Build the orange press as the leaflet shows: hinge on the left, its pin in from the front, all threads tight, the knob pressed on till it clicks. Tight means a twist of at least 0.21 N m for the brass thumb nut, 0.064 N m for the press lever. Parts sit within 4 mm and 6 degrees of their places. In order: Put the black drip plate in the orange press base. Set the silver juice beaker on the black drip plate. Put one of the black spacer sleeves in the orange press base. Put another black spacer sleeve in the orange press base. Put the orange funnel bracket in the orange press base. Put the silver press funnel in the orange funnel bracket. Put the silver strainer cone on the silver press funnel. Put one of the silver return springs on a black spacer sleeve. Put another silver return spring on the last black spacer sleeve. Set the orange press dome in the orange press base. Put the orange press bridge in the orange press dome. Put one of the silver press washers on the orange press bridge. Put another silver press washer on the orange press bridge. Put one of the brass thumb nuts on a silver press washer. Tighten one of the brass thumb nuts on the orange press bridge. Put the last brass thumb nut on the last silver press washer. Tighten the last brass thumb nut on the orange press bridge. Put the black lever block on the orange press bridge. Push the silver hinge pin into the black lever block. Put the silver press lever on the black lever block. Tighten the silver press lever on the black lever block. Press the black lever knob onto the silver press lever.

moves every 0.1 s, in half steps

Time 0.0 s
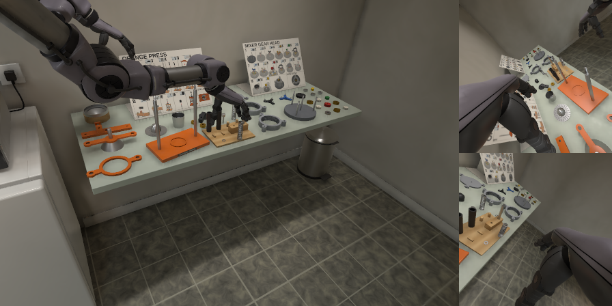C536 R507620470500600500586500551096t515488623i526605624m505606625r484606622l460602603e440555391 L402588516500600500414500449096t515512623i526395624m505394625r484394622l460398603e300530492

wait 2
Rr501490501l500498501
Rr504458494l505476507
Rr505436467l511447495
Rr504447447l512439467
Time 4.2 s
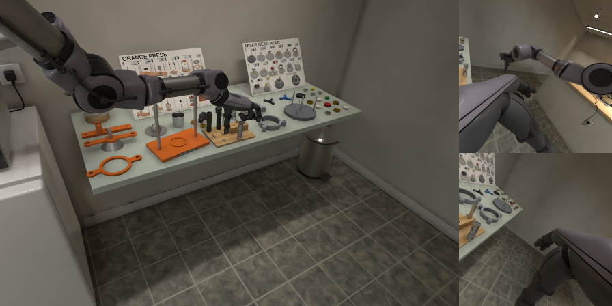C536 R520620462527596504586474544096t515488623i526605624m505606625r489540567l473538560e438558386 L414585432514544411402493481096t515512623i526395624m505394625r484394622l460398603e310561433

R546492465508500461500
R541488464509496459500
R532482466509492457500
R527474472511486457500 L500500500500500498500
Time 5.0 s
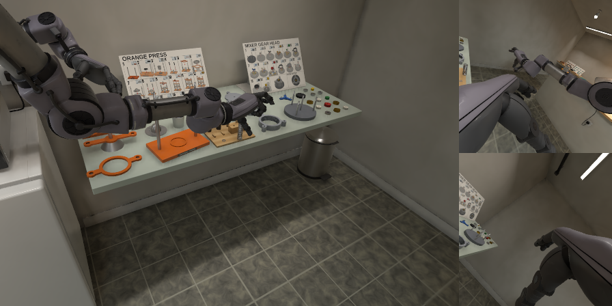C536 R531607455569564534543426552096t515488623i526605624m505606625r489540567l473538560e431566374 L414585432514544411402494481096t515512623i526395624m505394625r484394622l460398603e310561434

R471472498504456479500
R457490493495452489500
R456502485490452500500
R463506480491462514500
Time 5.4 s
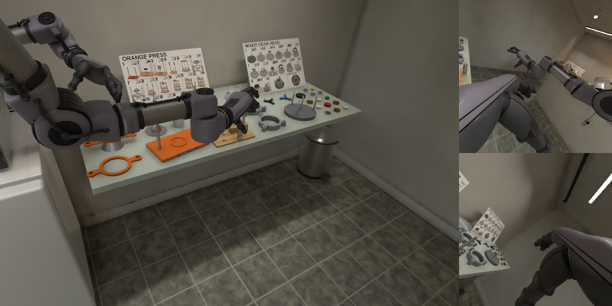C536 R522605454557563553520427565096t515488623i526605624m505606625r489540567l473538560e427569369 L414585432514544411402494481096t515512623i526395624m505394625r484394622l460398603e310561434

R478508474491474526500
R487508470491482535500
R494510462488490539500
R496512456483498543500
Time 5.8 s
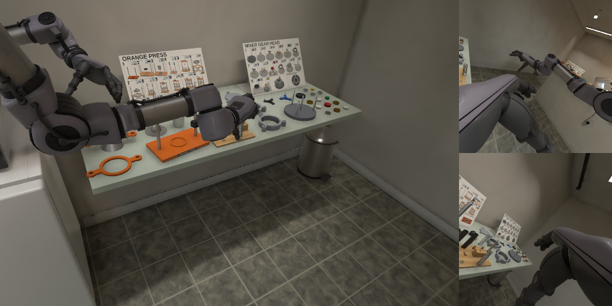C536 R518608446532579553530439573096t515488623i526605624m505606625r489540567l473538560e427570365 L414585432514544411402494481096t515512623i526395624m505394625r484394622l460398603e310561434

R501512447479506546500
R505510439477514544500
R509508430476522542500
R510504426476532540500
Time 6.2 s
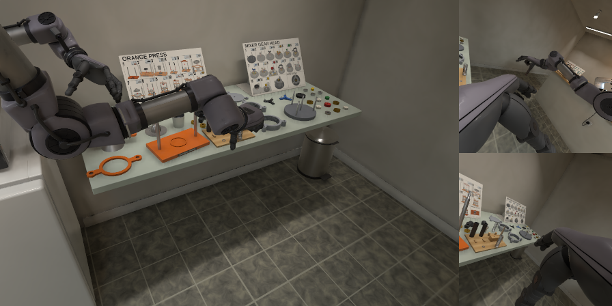C536 R519610432509593536555465576096t515488623i526605624m505606625r489540567l473538560e429570363 L414585432514544411402494481096t515512623i526395624m505394625r484394622l460398603e310561434

R514500423476538538500
R517494420475546536500
R521486418476552530500
R521482418479556525500
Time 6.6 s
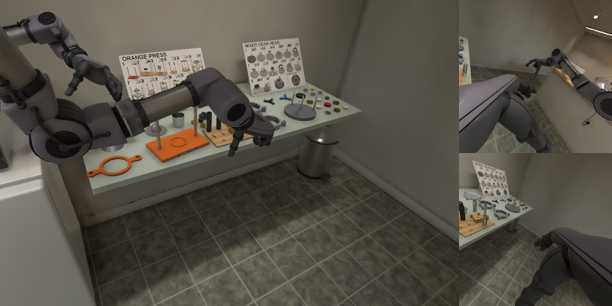C536 R522609414495598519583494555096t515488623i526605624m505606625r489540567l473538560e430570361 L414585432514544411402494481096t515512623i526395624m505394625r484394622l460398603e310561434

R519478418482560520500
R519472418483562514500
R516470423486562509500
R515468427489560505500
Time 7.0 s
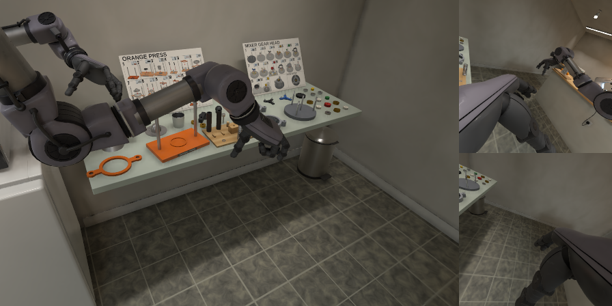C536 R525604398492599512598506518096t515488623i526605624m505606625r489540567l473538560e431570358 L414585432514544411402494481096t515512623i526395624m505394625r484394622l460398603e310561434

R514466431490558500500
R511464438491554496500
R508464443492552493500
R505468448496546493500
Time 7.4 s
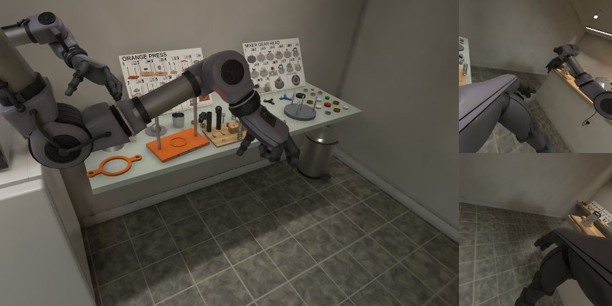C536 R528595382499600509596503471096t515488623i526605624m505606625r489540567l473538560e432570357 L414585432514544411402494481096t515512623i526395624m505394625r484394622l460398603e310561434

R504468452496542491500
R504472460496536491500
R501474469498532492500
R500478473498526492500
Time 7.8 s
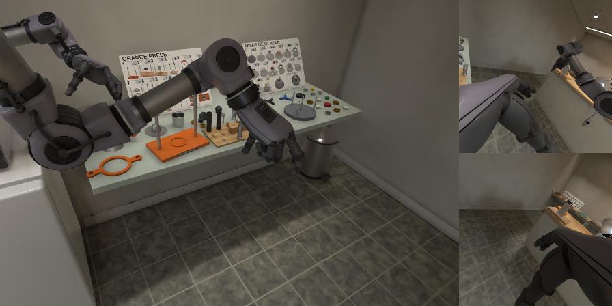C536 R529589374508599506585496447096t515488623i526605624m505606625r489540567l473538560e432570356 L414585432514544411402494481096t515512623i526395624m505394625r484394622l460398603e310561434

R500484480499518494500
R501490485499512496500
R501494494500508498500
R500498498
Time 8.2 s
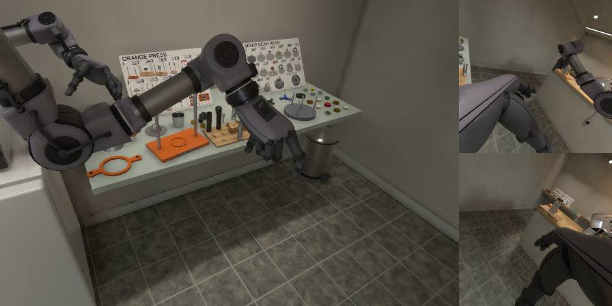C536 R529587371511599505580494440096t515488623i526605624m505606625r489540567l473538560e433570356 L414585432514544411402494481096t515512623i526395624m505394625r484394622l460398603e310561434

hold
hold
hold
B500499502
B501498507
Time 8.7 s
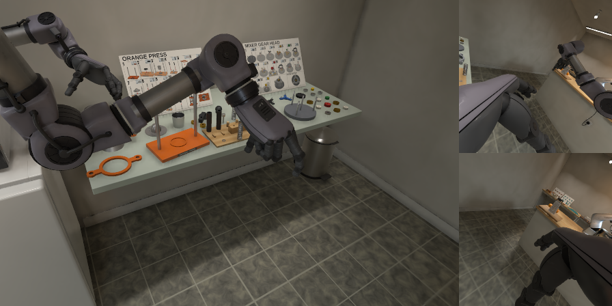C536 R529587371511599505580494441096t515488623i526605624m505606625r489540567l473538560e433570356 L414585432514544411402494481096t515512623i526395624m505394625r484394622l460398603e310561434

B502495513
B503493520
B504491528
B505488535
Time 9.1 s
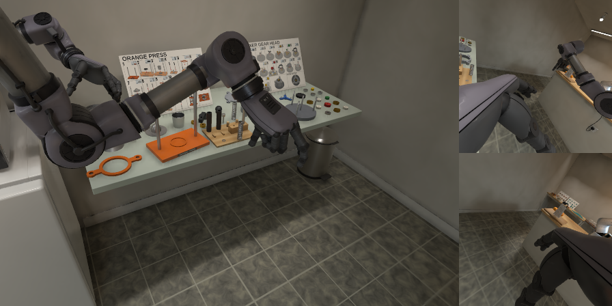C536 R532587378511599505583494445096t515488623i526605624m505606625r489540567l473538560e437570358 L414585433519544412403494476096t515512623i526395624m505394625r484394622l460398603e310561428

B506486540
B507484545
B508482552
B509481558
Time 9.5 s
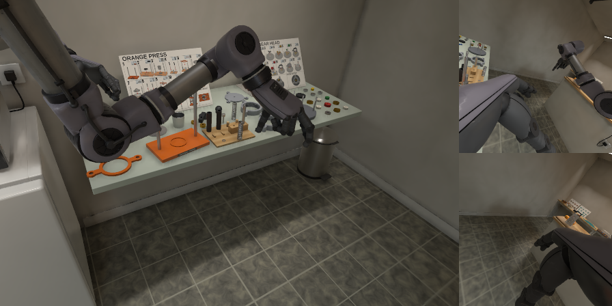C536 R539587398510599507591494459096t515488623i526605624m505606625r489540567l473538560e446570362 L413585433533544416408494461096t515512623i526395624m505394625r484394622l460398603e311561415

B510479563
B511478566
B511476570
B512474575
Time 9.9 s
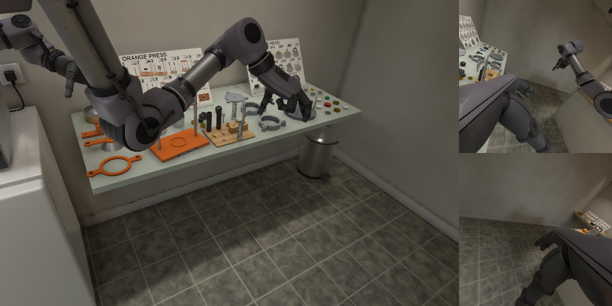C536 R543587426508599509597494478096t515488623i526605624m505606625r489540567l473538560e459570371 L412584435549544425418494443096t515512623i526395624m505394625r484394622l460398603e316561396

B512474578
B513473581
B514473581
B514472583
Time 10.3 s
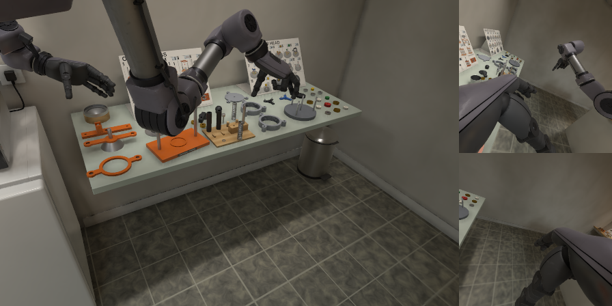C536 R539587458506599510600494502096t515488623i526605624m505606625r489540567l473538560e471570385 L411585436566544439434494425096t515512623i526395624m505394625r484394622l460398603e327561376

B514471586
B514471585
R500500500 B514472584
B514472584
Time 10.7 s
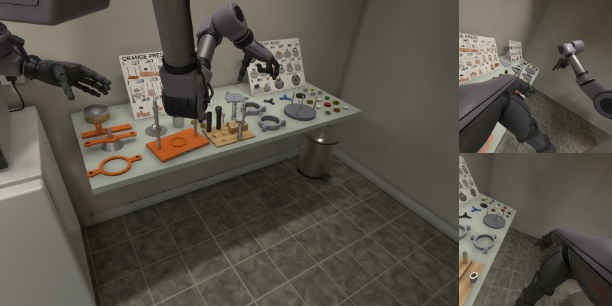C536 R528587491503599512596494528096t515488623i526605624m505606625r489540567l473538560e481570403 L409584436579544458456494411096t515512623i526395624m505394625r484394622l460398603e343561357

B514472584
B513473581
B512474578
B512475575
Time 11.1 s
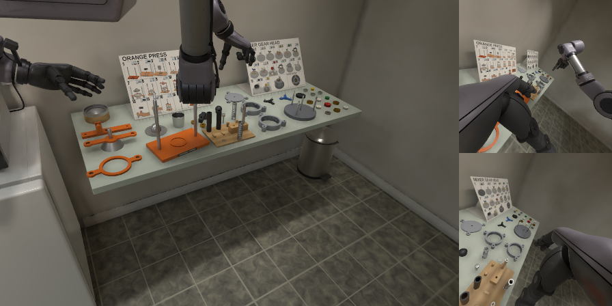C536 R510587518500599512586494550096t515488623i526605624m505606625r489540567l473538560e485570422 L408585436587544478479494403096t515512623i526395624m505394625r484394622l460398603e363561343

B512475573
B511477568
B510479563
B509480560
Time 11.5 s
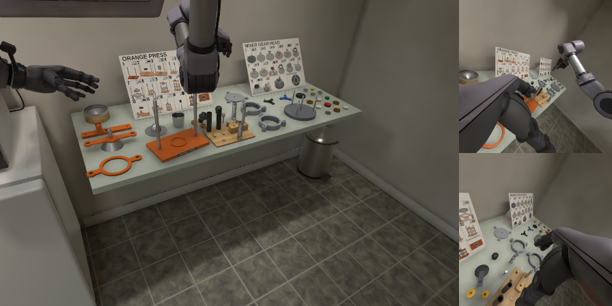C536 R490587537498599512575494566096t515488623i526605624m505606625r489540567l473538560e485570438 L406585436590544496499494400096t515512623i526395624m505394625r484394622l460398603e382561336

B508482553
B507484547
B506485543
B505487536
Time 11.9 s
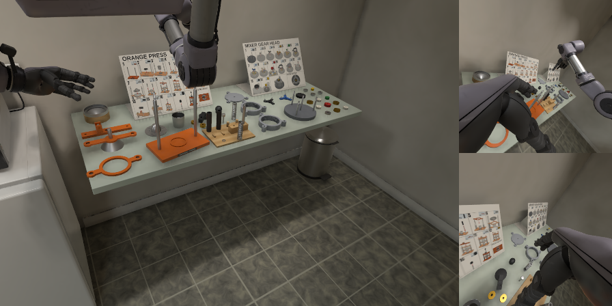C536 R474587547496599511565494576096t515488623i526605624m505606625r489540567l473538560e483570449 L406585436589544508512494401096t515512623i526395624m505394625r484394622l460398603e396561333

B505490530
B504492523
B502495516
B501497509
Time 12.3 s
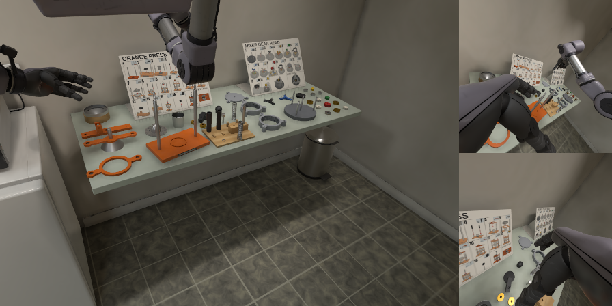C536 R467587551495599511560494580096t515488623i526605624m505606625r489540567l473538560e481570455 L405585436589544514518494402096t515512623i526395624m505394625r484394622l460398603e403561333

hold
hold
hold
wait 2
R500502500 L500502500
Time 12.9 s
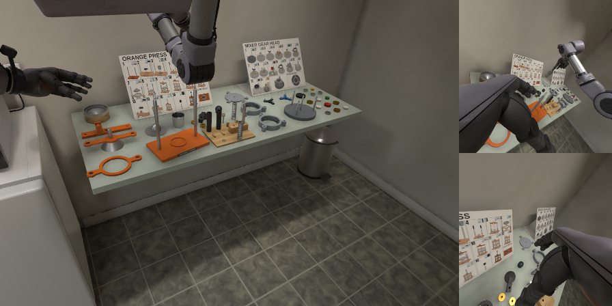C536 R466587551495599511560494580096t515488623i526605624m505606625r489540567l473538560e481570455 L405585436589544514519494402096t515512623i526395624m505394625r484394622l460398603e404561333

R500508500e500508500 L500508500e500508500
R500520500e500520500 L500520500e500520500
R500532500e500534500 L500532500e500534500
R500540500e500540500 L500540500e500540500
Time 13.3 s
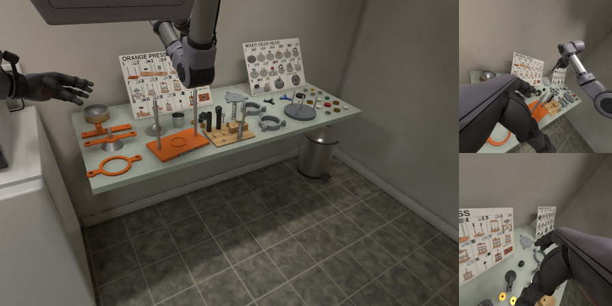C536 R466591552495599511560494580096t515488623i526605624m505606625r489540567l473538560e481574455 L405589436589544514519494402096t515512623i526395624m505394625r484394622l460398603e404565333

R500550500e502542498 L500548500e502542502
R500552500e501542496 L500552500e502542502
R500546500e502542498 L500546500e500542502
R500540500e500542500 L500540500e500542500
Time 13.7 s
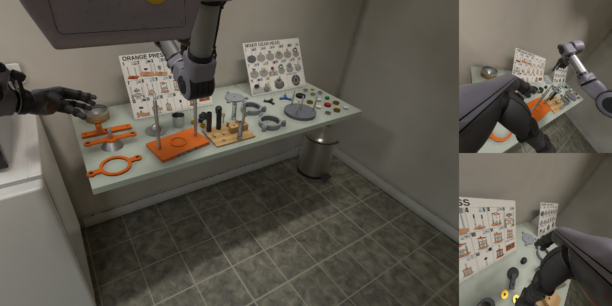C536 R466600551495599511560494580096t515488623i526605624m505606625r489540567l473538560e482583455 L405598436589544514519494402096t515512623i526395624m505394625r484394622l460398603e404574333

R500542500e500544500 L500542500e500544500
R500540500e500542500 L500542500e500542500
R500544500e500542500 L500544500e500542500
R500540500e500540500 L500538500e500540500
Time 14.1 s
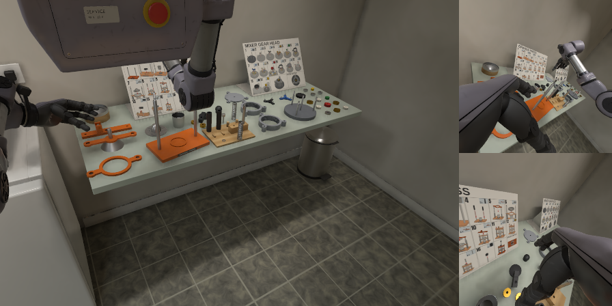C536 R466611552495599511560494580096t515488623i526605624m505606625r489540567l473538560e482592455 L405608436589544514519494402096t515512623i526395624m505394625r484394622l460398603e404583333

R500542500e500542500 L500540500e500542500
R500540500e500542500 L500542500e500542500
R500540500e500542500 L500542500e500542500
R500540500e500542500 L500540500e500542500
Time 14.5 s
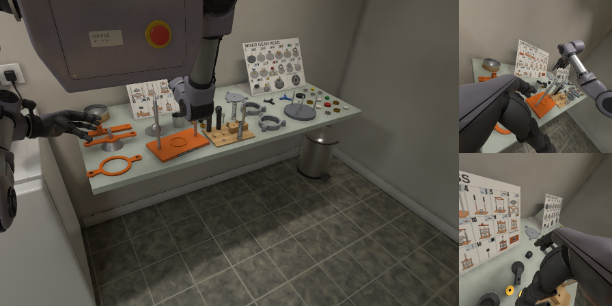C536 R466620552495599511560494580096t515488623i526605624m505606625r489540567l473538560e482602455 L405617436589544514519494402096t515512623i526395624m505394625r484394622l460398603e404592333

R500540500e500540500 L500538500e500540500
R500540500e500540500 L500540500e500540500
R500542500e500542500 L500542500e500542500
R500540500e500542500 L500540500e500542500
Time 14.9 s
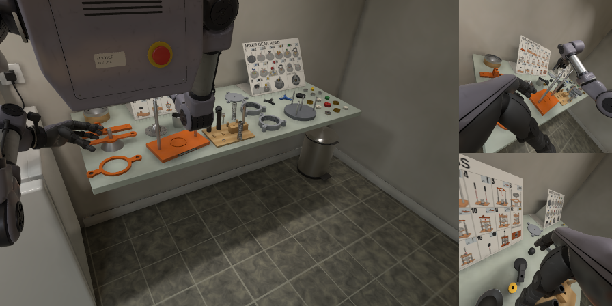C536 R466628552495599511560494580096t515488623i526605624m505606625r489540567l473538560e482610455 L405626436589544514519494402096t515512623i526395624m505394625r484394622l460398603e404601333

R500534500e498540502 L500534500e498540498
R500522500e497534505 L500524500e497534497
R500512500e498520502 L500512500e498520498
hold
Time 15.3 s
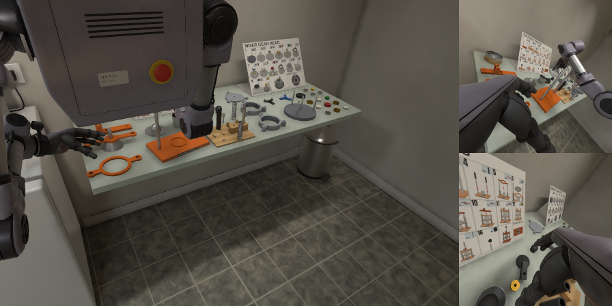C536 R466634551495599511560494580096t515488623i526605624m505606625r489540567l473538560e481617455 L405631436589544514519494402096t515512623i526395624m505394625r484394622l460398603e404608333

L500502500
hold
hold
R507510503500510502500t500501500i500499500m500499500
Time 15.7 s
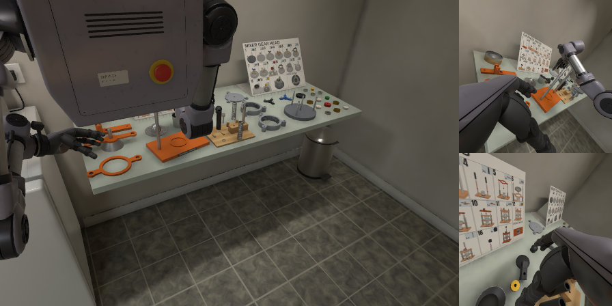C536 R466634552495599511560494580096t515488623i526605624m505606625r489540567l473538560e481617455 L405631436589544514519494402096t515512623i526395624m505394625r484394622l460398603e404608333

R513520505501522504500t500504501i500496501m500496500
R518524506501528504500t500507501i499493501m500492500
R516524507501530504500t500509501i499491501m500490500
R514526507501532504500t500511500i499490500m500489500
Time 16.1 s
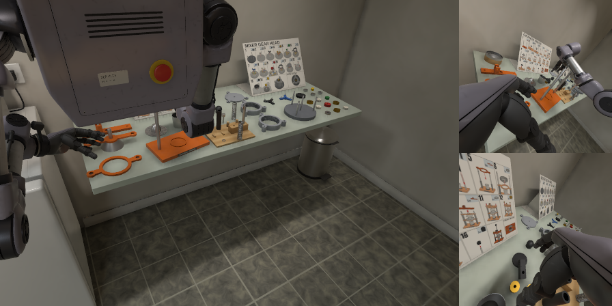C536 R469638553494599512572495569092t515493624i525600626m505601625r489540567l473538560e482617457 L405631436589544514519494402096t515512623i526395624m505394625r484394622l460398603e404608333

R512530508501534504500t500511500i499490500m500489500
R511532506503538503500t500511500i499490500m500489500
R511534506503542503500t500511500i499489500m500489500
R511534506502542502500t500511500i499489500m500489500
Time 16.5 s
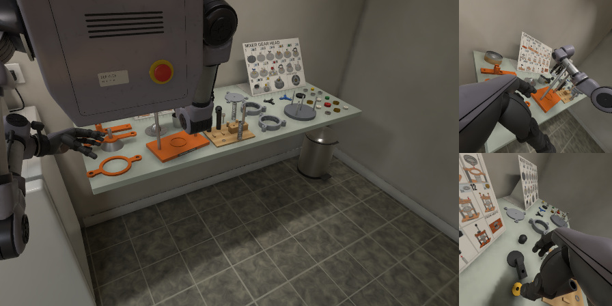C536 R472645554495599516590497544063t515508624i524585626m505585625r489540567l473538560e480615461 L405631436589544514519494402096t515512623i526395624m505394625r484394622l460398603e404608333

R511534506500544502500t500501500i500499500m500497500
R510534506501544504500t500507500i500498500m500497500r500500499l500500499
R510534506503542503500t500499500i500498500
R509532504502538502500t500504500i500495500m500495500
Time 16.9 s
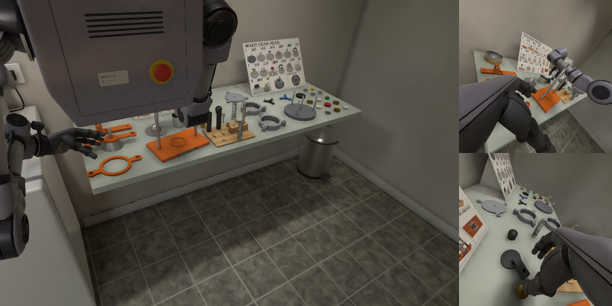C536 R475652556499598518599499513051t515515624i523580626m505580625r489540566l473538559e477613467 L405631436589544514519494402096t515512623i526395624m505394625r484394622l460398603e404608333

R509528502502536502500t500501500i500499500m500499500
R509526502502534502500t500512499i500495499m500494499r500500499l500500499
R509524504502530502500t500501500i500498500m500499500r500500501l500500501
R507522503500528502500t500501500r500500501l500500501
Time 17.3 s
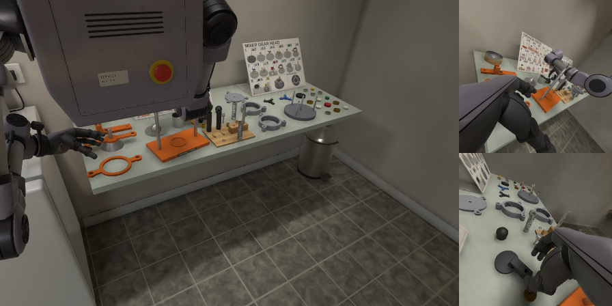C536 R477658556502598520599500488039t515521624i523575625m505575625r489540565l473538559e475609472 L405631436589544514519494402096t515512623i526395624m505394625r484394622l460398603e404608333

R505520503500524502500r500500501l500500501
R502512502500514502500
R502504500500506500500
hold
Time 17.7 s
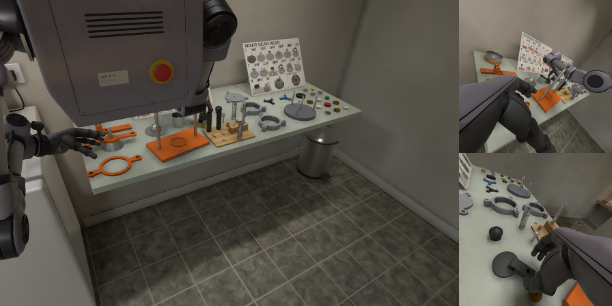C536 R478661557504598520597501476043t515518624i523576626m505576625r489540566l473538560e475608476 L405631436589544514519494402096t515512623i526395624m505394625r484394622l460398603e404608333

hold
R497514505t500502500i500497500m500498500
R497526507t500505500i499494500m500495500
R499530506i499494500
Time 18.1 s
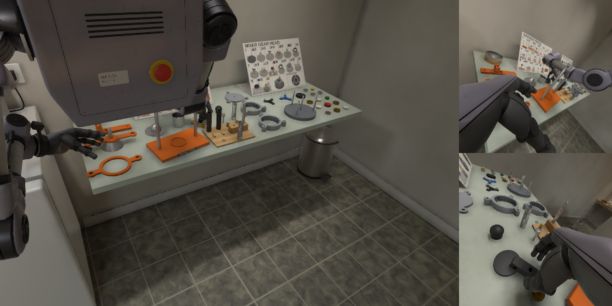C536 R477664558504598520597501476039t515520624i523573626m505574625r489540566l473538560e474607477 L405631436589544514519494402096t515512623i526395624m505394625r484394622l460398603e404608333

R499526506502498500500t500504500i499494500m500495500
R501520504t500504500i499494500m500495500
R500514502t500504500i499493500m500495500
R500506502t500504500i499493500m500495500
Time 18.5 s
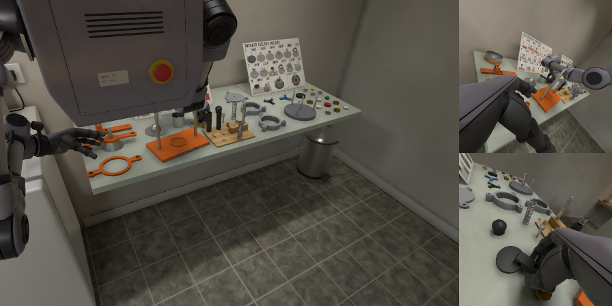C536 R477668558504598520597501477027t515525624i522565626m505568625r489540566l473538560e473606478 L405631436589544514519494402096t515512623i526395624m505394625r484394622l460398603e404608333

Rt500504500i499493499m500495500
Rt500504500i500497499m500495500
Rt500504500i500499499m500495500
Rt500499500m500495500
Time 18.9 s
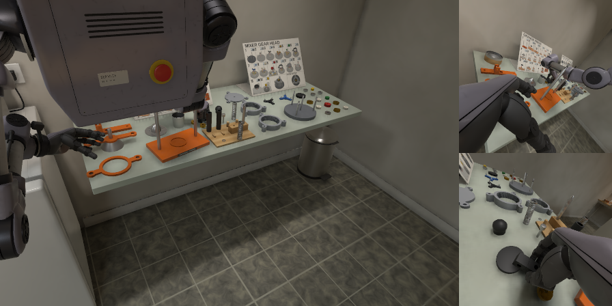C536 R477668559504598520597501477019t515528625i522561625m505562625r489540566l473538560e473606478 L405631436589544514519494402096t515512623i526395624m505394625r484394622l460398603e404608333

Rt500499500m500497500
Rt501510497i500495499m500496498r500500499l500500499
Rt502521493i499491497m500493496r500500497l500500497
Rt502528490i499488496m500490494
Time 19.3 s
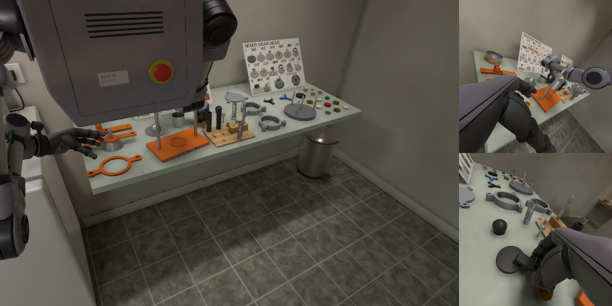C536 R477668559504598520597501477016t515530624i522560625m505560625r489540565l473538559e473606478 L405631436589544514519494402096t515512623i526395624m505394625r484394622l460398603e404608333

R500500500t502525491r500500497
R500498500i499488496m500489495r500500497l500500498
R500486500l500500498
R500472498500496498500r500500497l500500498
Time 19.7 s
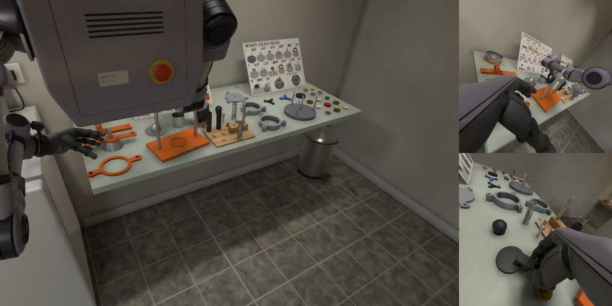C536 R477667558504598520597501477015t515531624i522560625m505560625r489540561l473538556e473606478 L405631436589544514519494402096t515512623i526395624m505394625r484394622l460398603e404608333

R495470497497484497500i499487495r500500497l500500498
R491474496495470497500
R487480497493460497500t503524492r500501497l500501498
R486482503492454500500
